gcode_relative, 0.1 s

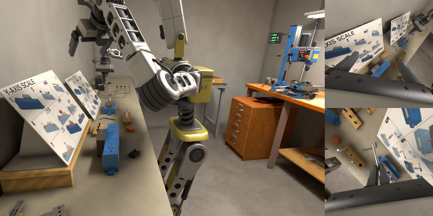R 429 -381 225, 4 21 -98, 88 -47 -6, 7. L 423 189 452, 41 -62 -67, -79 -60 8, 110. Base. Camera 306 912 480, -20 -93 -32, -98 20 5

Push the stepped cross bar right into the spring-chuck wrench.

T1 G91 G1 X-4.7 Y-27.6 Z0.2 A-0.7 B-0.4 C4.6 S0.5
